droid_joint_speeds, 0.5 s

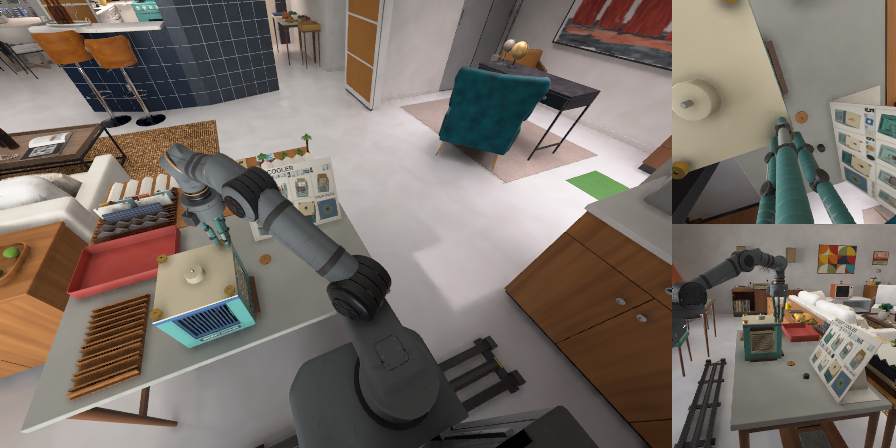R joints -2 -33 56 45 -28 94 -106, 617 297 242, -1 1 -100, 92 39 0, 26. Torso joints 822. Base. Camera 14 140 874, 62 -25 -74, -37 -93 0

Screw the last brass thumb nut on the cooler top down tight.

[0.05, -0.06, 0.04, -0.08, -0.02, 0.05, 2.07, 1.00, -0.001, 0.000, 0.000, 0.000]
